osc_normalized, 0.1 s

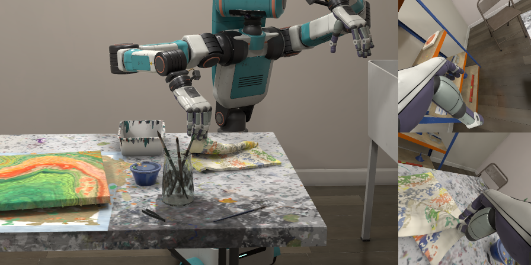R 550 -540 846, 5 0 -100, 100 8 5, 4, tips 15 38 122, 21 58 122, 4 57 123, -12 52 120, -28 53 107. L 637 -67 1048, 0 0 -100, -100 0 0, 93, tips 15 10 122, 21 -103 119, 4 -105 123, -13 -106 119, -28 -102 98. Camera 2002 -1551 1355, -79 55 -27, 57 82 0

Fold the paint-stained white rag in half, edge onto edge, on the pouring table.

[0.048, -0.014, -0.061, 0.000, 0.000, 0.000, 0.98, 0.000, 0.000, 0.000, 0.000, 0.000, 0.000, 0.000, 0.000, 0.000, 0.000, 0.000, 0.000, 0.000, 0.000, 0.000, 0.000, 0.000, 0.000, 0.000, 0.000, 0.000, -1.00, 0.000, 0.000, 0.000, 0.000, 0.000, 0.000, 0.000, 0.000, 0.000, 0.000, 0.000, 0.000, 0.000, 0.000, 0.000]
